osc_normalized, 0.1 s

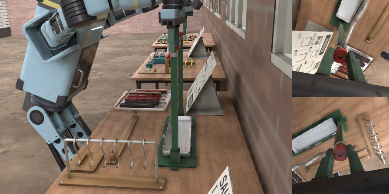R 546 -442 428, 0 0 -100, -25 -97 0, 27. L 547 12 431, 0 0 -100, -98 -21 0, 27. Base. Camera 617 -1490 576, -15 95 -29, 99 15 -4

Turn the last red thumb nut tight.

[0.000, 0.000, 0.000, 0.001, -0.007, -0.313, 1.00, -0.005, 0.000, 0.000, -0.001, 0.003, -0.314, 1.00, 0.000, 0.000, 0.000]
